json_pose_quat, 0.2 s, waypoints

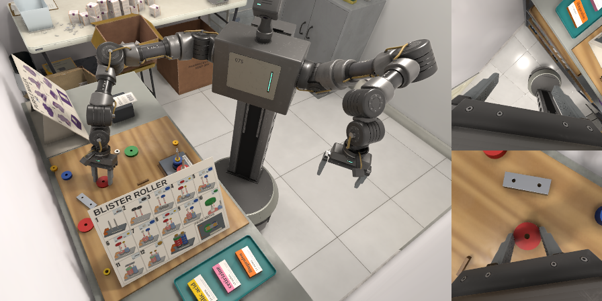R 654 -420 28, 33 7 -94, 19 -98 0, 51. L 479 415 315, 0 0 -100, 0 -100 0, 110. Base. Camera 1188 245 1090, -63 -19 -75, -37 93 8
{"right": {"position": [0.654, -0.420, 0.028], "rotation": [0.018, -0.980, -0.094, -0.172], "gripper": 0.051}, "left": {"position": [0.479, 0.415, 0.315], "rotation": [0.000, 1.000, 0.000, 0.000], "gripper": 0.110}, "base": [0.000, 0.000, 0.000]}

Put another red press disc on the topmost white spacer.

{"right": {"rotation": [0.018, -0.980, -0.093, -0.173], "gripper": 0.041}}
